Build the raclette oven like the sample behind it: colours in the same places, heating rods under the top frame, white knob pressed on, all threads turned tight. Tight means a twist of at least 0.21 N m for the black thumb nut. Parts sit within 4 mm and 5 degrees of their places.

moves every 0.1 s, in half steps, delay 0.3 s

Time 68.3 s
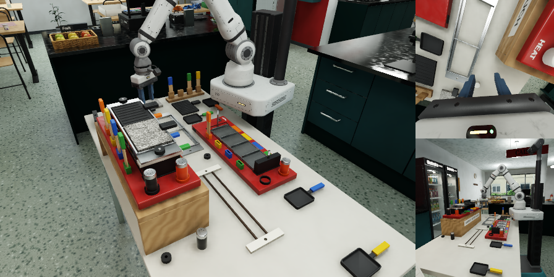C534 R430638528501600500442500418043e488512555

R394538541500524500500
R392538541500524502500
R394538539500524502500
R394536537500524502500
R394536537500524502500
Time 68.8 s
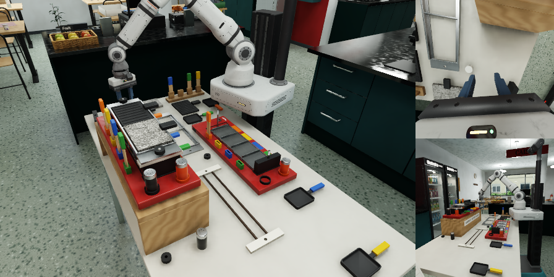C534 R403647539501600500426501433043e469527558

R392538535500524502500
R392538535500526500500
R397536531500524500500
R425526524500516502500
R459514512500510502500
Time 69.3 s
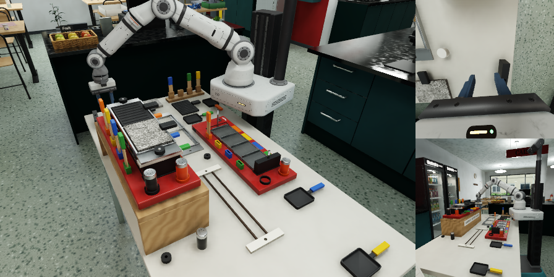C534 R375656548501600500413501451043e452549563

R484502505
hold
hold
R500500498
hold
